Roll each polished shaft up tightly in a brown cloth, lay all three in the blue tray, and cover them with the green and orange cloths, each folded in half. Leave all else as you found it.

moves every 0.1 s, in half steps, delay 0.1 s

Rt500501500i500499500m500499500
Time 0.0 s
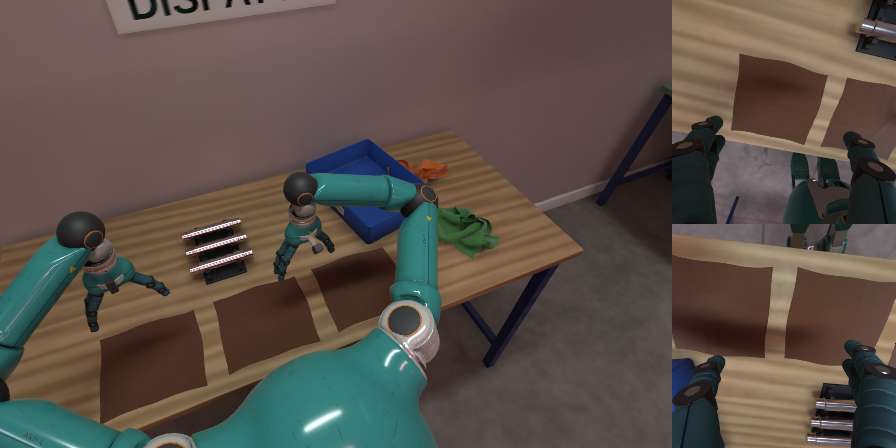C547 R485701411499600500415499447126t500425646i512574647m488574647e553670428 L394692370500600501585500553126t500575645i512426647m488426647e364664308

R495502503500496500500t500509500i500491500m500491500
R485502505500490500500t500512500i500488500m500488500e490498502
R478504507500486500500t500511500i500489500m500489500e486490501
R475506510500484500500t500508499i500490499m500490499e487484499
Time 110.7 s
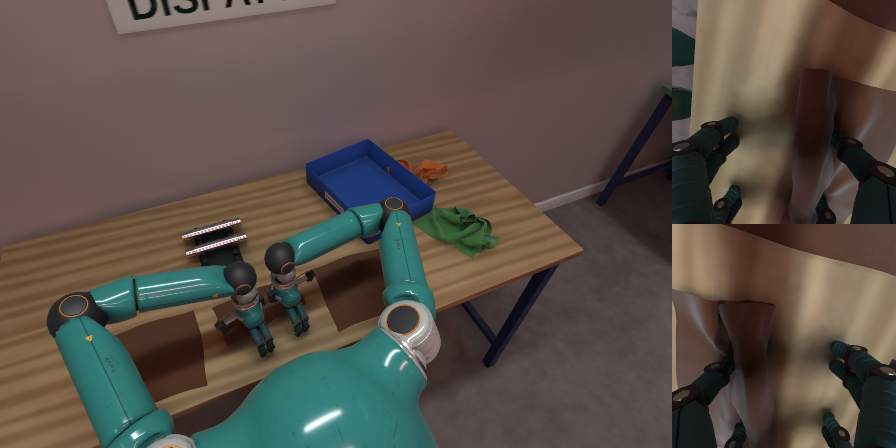C547 R473740395500600500560500420100t500441645i512558647m488558646e539683430 L453740380500600500440500580100t500560646i512443647m488442647e388665346

R501500496 L503500497
R502500494 L503500497
R504500495 L504500495
hold
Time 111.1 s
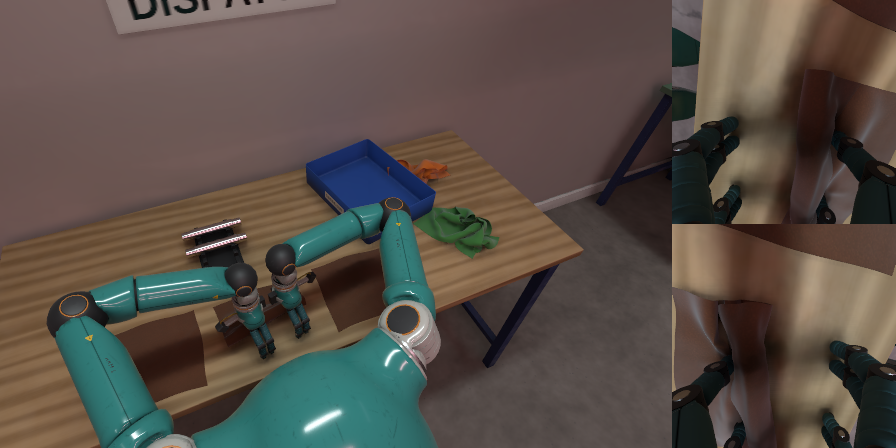C547 R473740394500600500560500420100t500441645i512558647m488558646e539683430 L454740379500600500440500580100t500560646i512443647m488442647e388665346

hold
hold
R499500502 L499500502
R497500503
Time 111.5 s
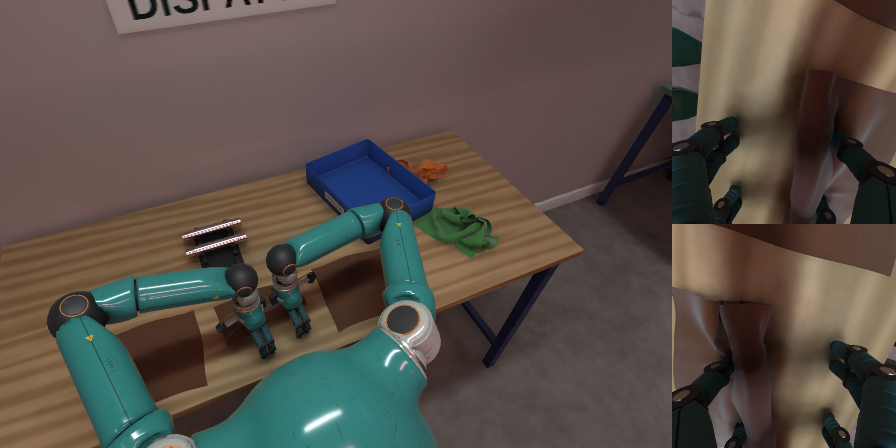C547 R473740395500600500560500420100t500441645i512558647m488558646e539683430 L454740379500600500440500580100t500560646i512443647m488442647e388665346

R496500505 L497502503
R495500506 L496502505
R493500508 L496500505
R493500508 L496500505
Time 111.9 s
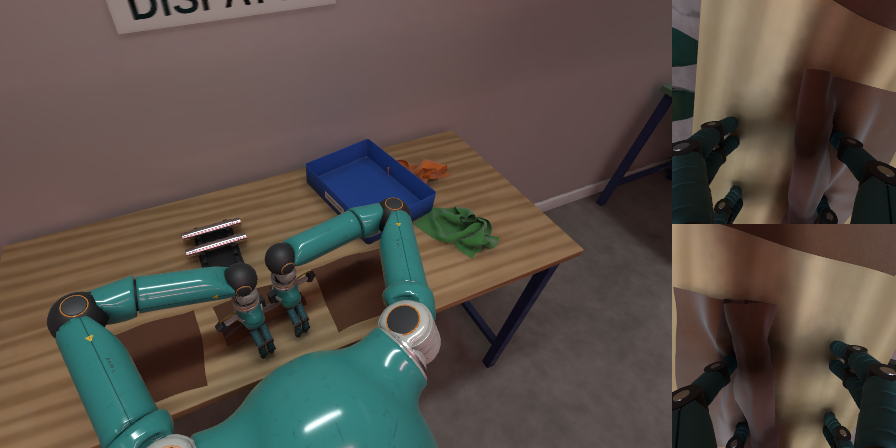C547 R472740396500600500560500420100t500441645i512558647m488558646e538683430 L453740380500600500440501580100t500560646i512443647m488442647e388665346

R496500507 L496500505
R496500507 L496500505
R493500508 L496500505
R493502508 L496500505
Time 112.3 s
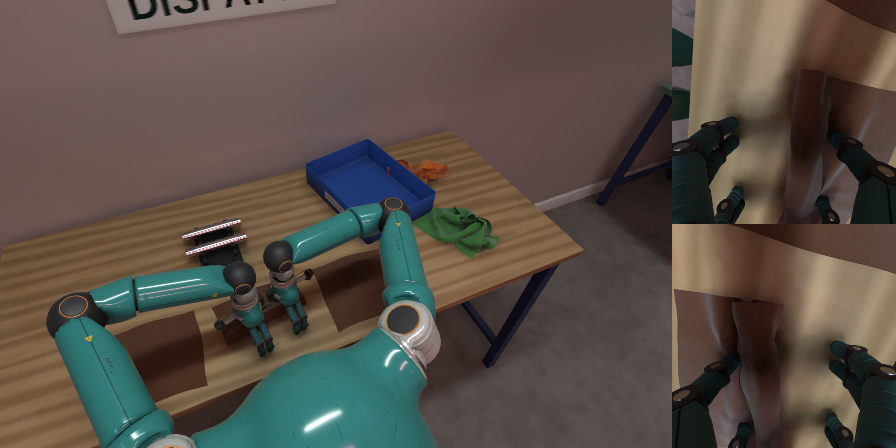C547 R471740397500600500560500420100t500441645i512558647m488558646e538683430 L452740381500600500440501580100t500560646i512443647m488442647e388666346

R495502506 L496500505
R496500505 L499500504
R496500505 L499500504
R498500506
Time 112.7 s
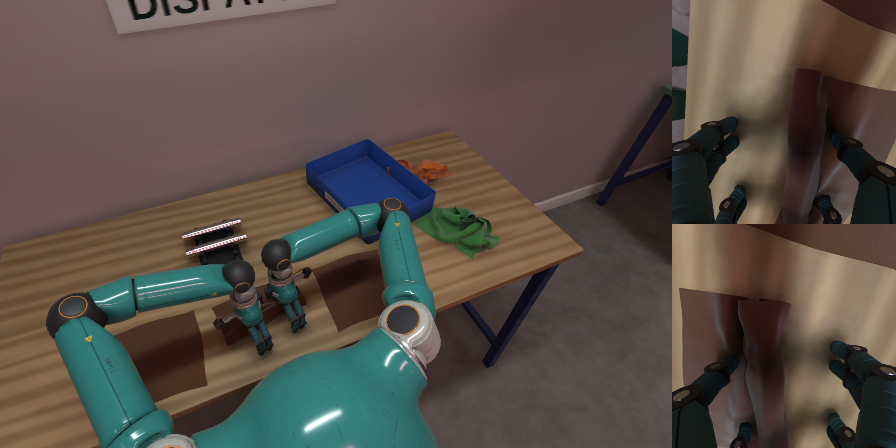C547 R470740399500600500560500420100t500441645i512558647m488558646e538683430 L452740382500600500440500580100t500560646i512443647m488442647e388666346

L499500502
hold
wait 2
R500496503
R503492505498500499500
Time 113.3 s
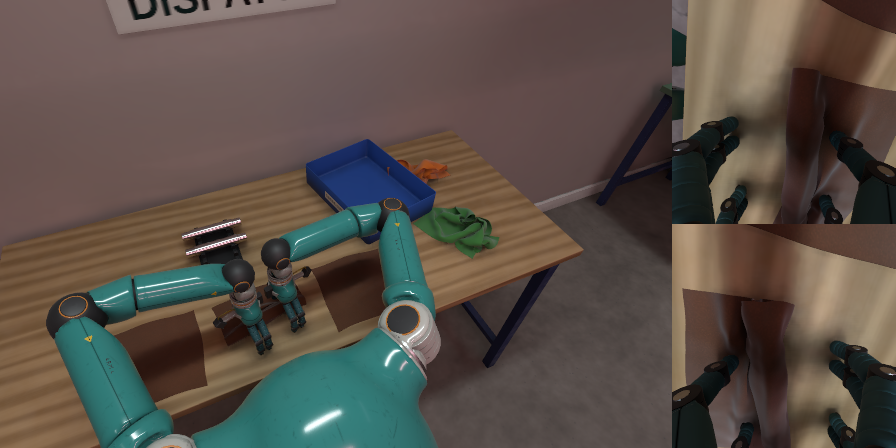C547 R470740399500600500560500420100t500441645i512558647m488558646e538683430 L452740382500600500440500580100t500560646i512443647m488442647e387666346

R503490508
R505490510498500499500
R508492509497500497500
R509494511497500497500
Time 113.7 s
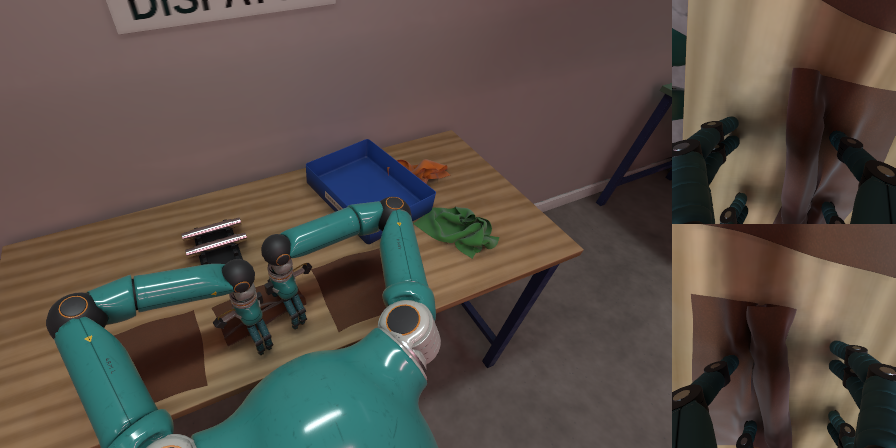C547 R471738401501600499560498420100t500441645i512558647m488558646e540682430 L452740382500600500440500580100t500560646i512443647m488442647e387666346

R511496512497500497500
R514498512
R516502512498500499500
R516502512498500499500
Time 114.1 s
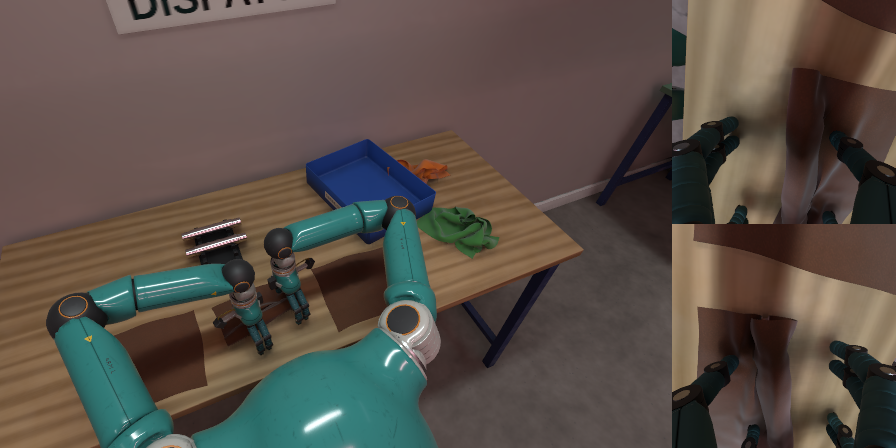C547 R473737403503600497560496420100t500441645i512558647m488558646e542681430 L452740382500600500440500580100t500560646i512443647m488442647e387666346

R514502512498500499500
R511502509498500499500
R506506505
R503510503
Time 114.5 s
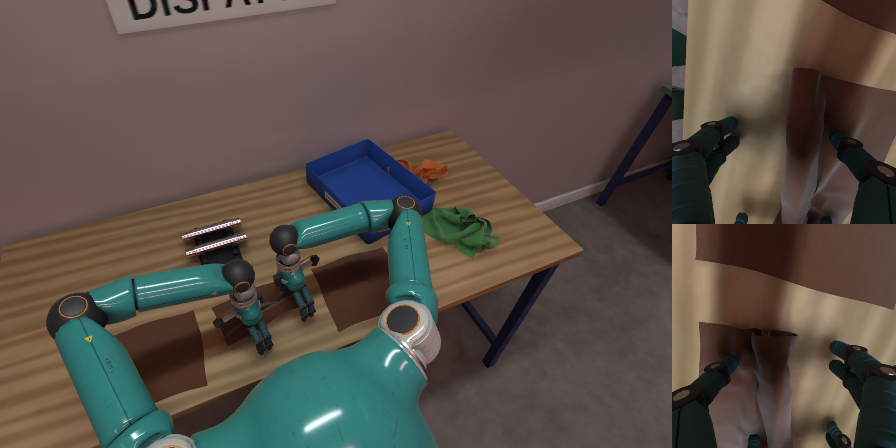C547 R477738405504600495560494420100t500441645i512558647m488558646e546682430 L452740382500600500440500580100t500560646i512443647m488442647e387666346

R500512503
R500510503
R500506500
hold
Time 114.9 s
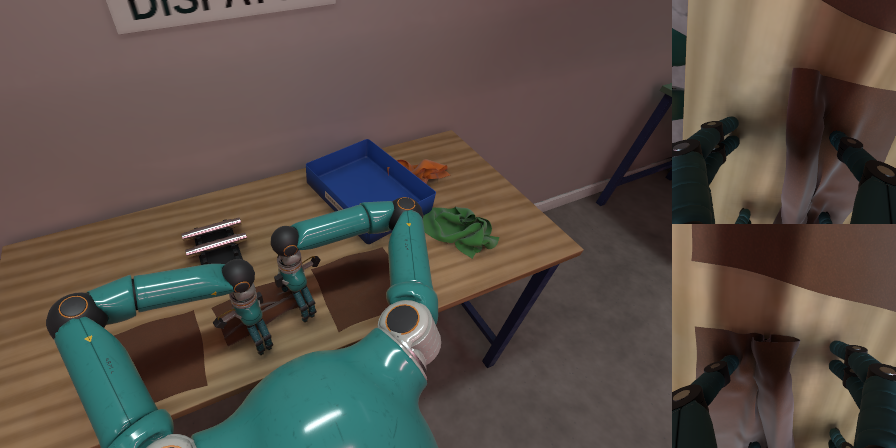C547 R477740406504600496560494420100t500441645i512558647m488558646e546682430 L452740382500600500440500580100t500560646i512443647m488442647e387666346

hold
R500504503
R499504504
R497504503t500499500
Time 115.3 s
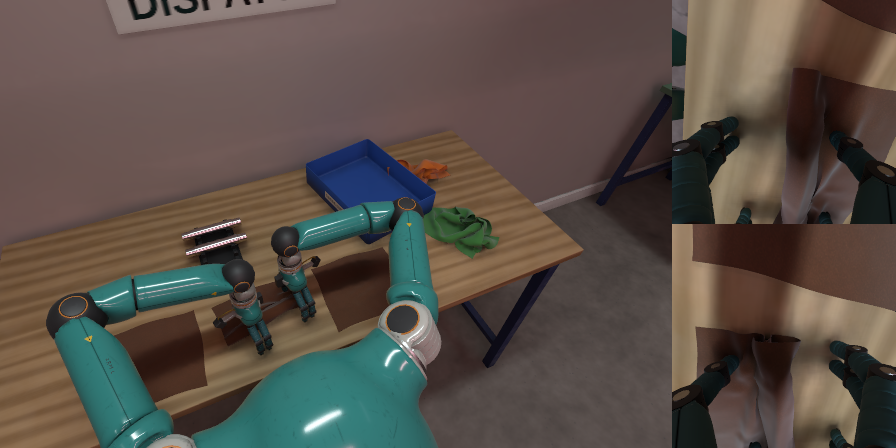C547 R477740406503600496560495420099t500441645i512558647m488558646e546683430 L452740382500600500440500580100t500560646i512443647m488442647e387666346

R496504505
R496504507
R496504507
R496504507
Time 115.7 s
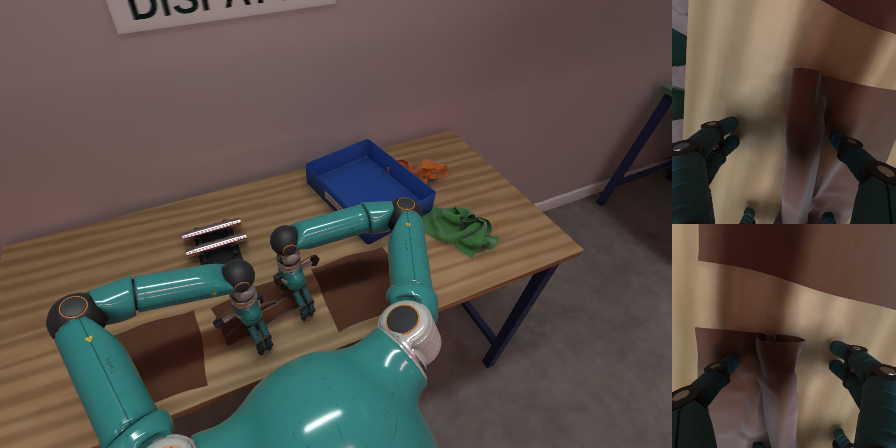C547 R476740407503600496560495420100t500441645i512558647m488558646e546683430 L452740382500600500440500580100t500560646i512443647m488442647e387666346

R495504506
R495504506
R496504507
R496504507
